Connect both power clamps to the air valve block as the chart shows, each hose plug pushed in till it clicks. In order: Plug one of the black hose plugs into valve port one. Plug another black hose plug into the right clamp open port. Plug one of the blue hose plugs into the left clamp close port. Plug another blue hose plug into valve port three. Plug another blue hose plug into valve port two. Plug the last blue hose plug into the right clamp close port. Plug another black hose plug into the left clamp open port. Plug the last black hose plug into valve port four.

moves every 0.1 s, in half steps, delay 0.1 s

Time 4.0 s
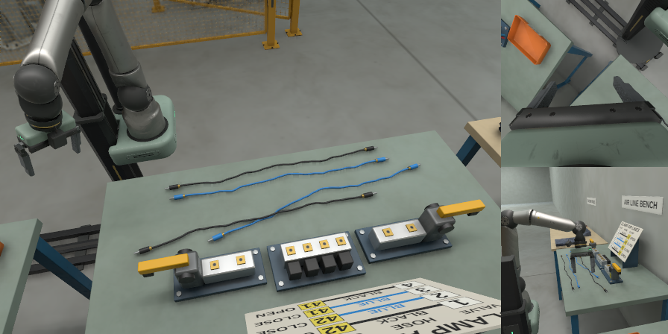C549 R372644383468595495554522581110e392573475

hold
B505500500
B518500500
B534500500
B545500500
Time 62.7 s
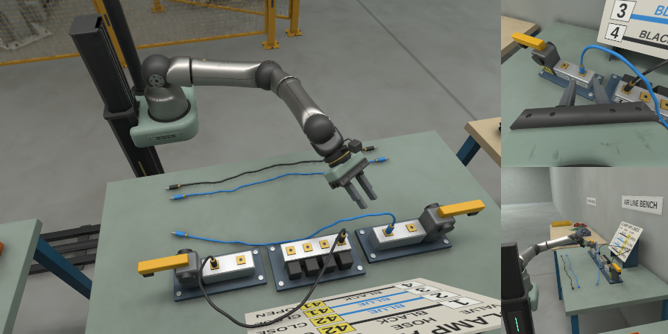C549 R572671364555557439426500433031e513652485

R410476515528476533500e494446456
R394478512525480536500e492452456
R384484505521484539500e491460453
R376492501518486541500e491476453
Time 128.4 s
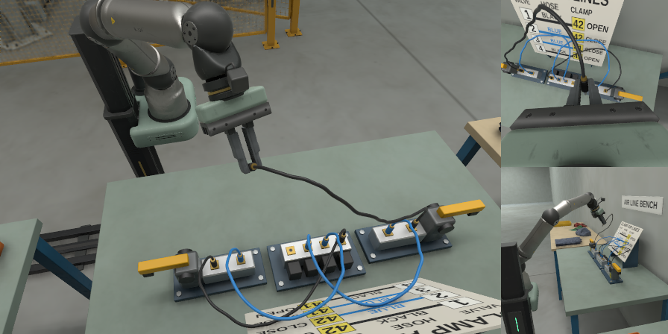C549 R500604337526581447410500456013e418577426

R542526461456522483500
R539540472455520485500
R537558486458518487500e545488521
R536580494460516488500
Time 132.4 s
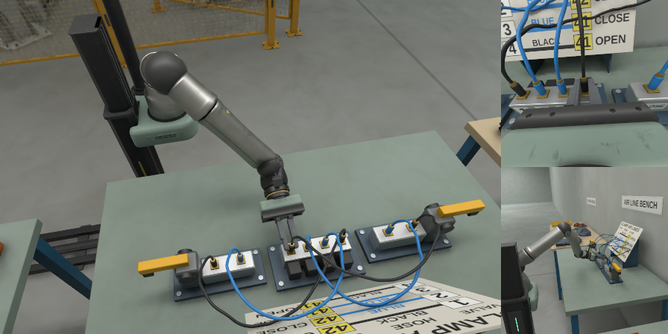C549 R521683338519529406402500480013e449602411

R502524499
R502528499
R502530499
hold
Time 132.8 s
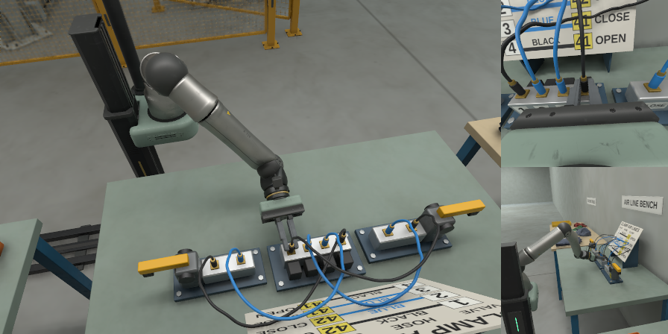C549 R521683338519528406402500480013e450603411

R502532499
hold
hold
R502524499
R502516499
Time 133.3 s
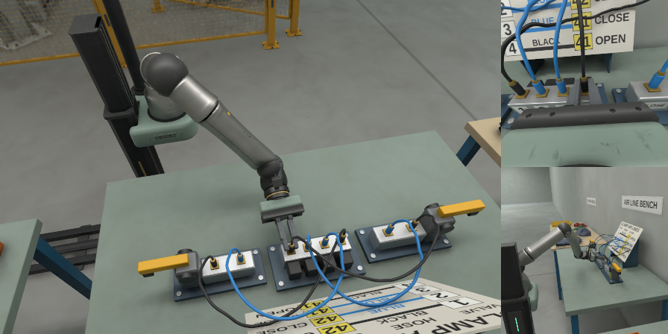C549 R521683338519527406402500480013e450603411

R502510499
R502506499
R502504499
R502502499
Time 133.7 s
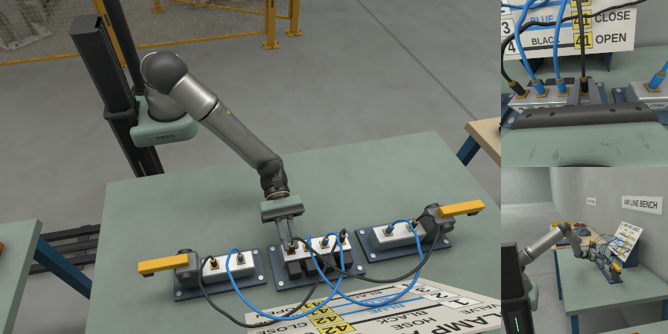C549 R521683337519530406402500480013e449602412

hold
hold
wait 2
R502502499502500499518
hold
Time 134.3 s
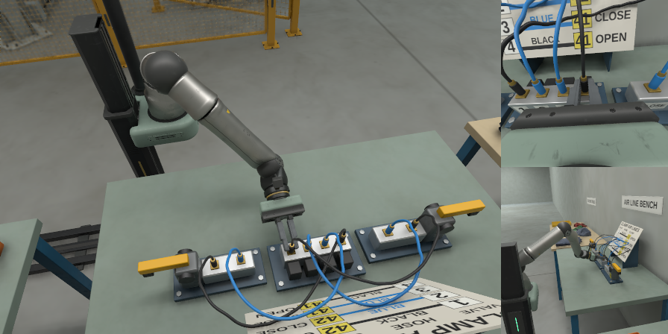C549 R521683337519530407402500480013e449601412

hold
hold
R497496509
R492490528
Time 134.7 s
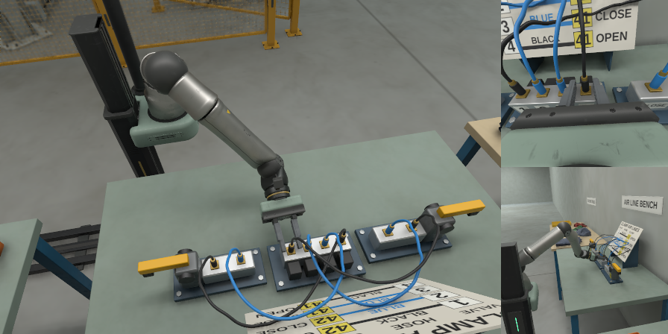C549 R521684337519531407402501480031e449601412

R489480550e490470516
R488468565e487458525
R483458571509500503500e480438540
R483450571528500508500e466420556
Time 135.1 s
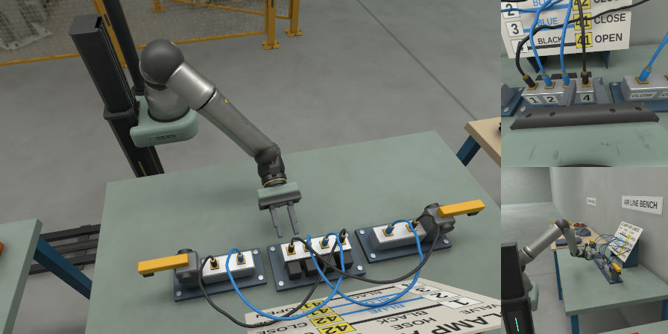C549 R519679348520531407402501479031e447595416

R483442564539502510500e457414567
R485438558543502509500e456420569
R489438550541500510500e458434564
R494438538536500507500e464452552
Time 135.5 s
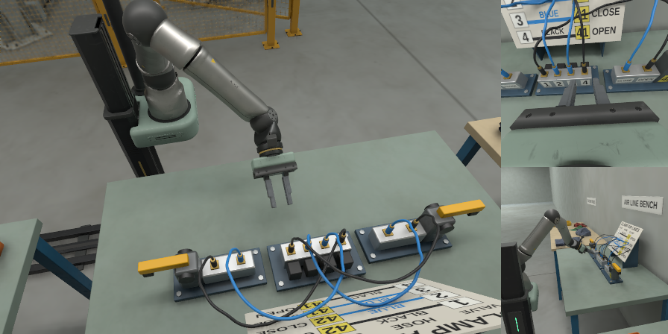C549 R516667362517555418402500480031e439577429

R499446528527500504500
R499458517516498503500
R499474509
R499488503
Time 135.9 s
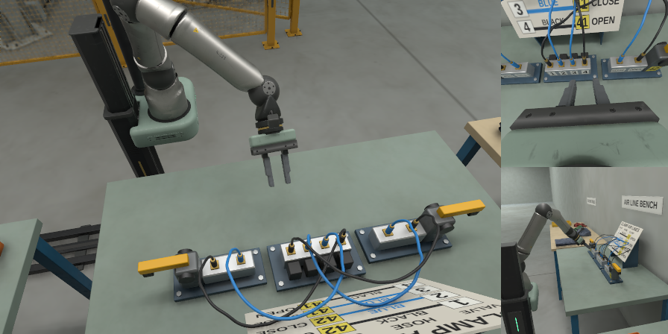C549 R515655369515571431402500479031e433569438

hold
R500500500
hold
hold
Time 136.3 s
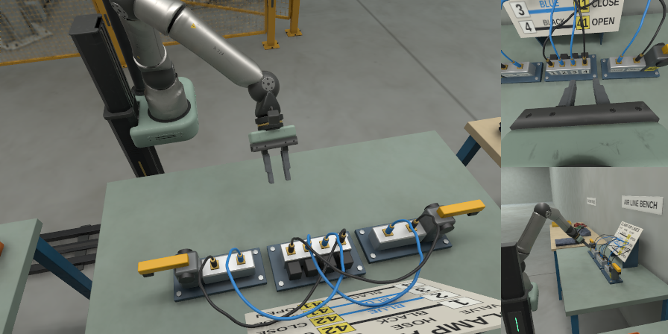C549 R515654369515571431402500479031e432568439

hold
hold
hold
hold
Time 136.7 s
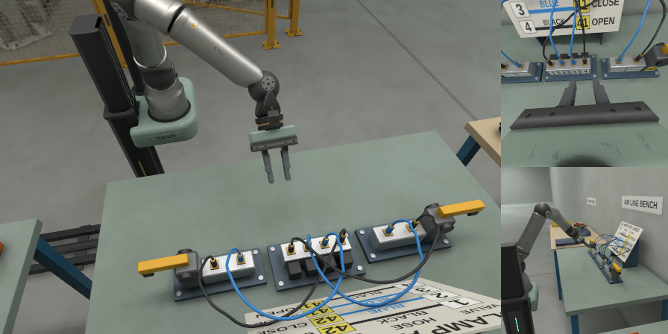C549 R515654369515571431402500479031e432568439

hold
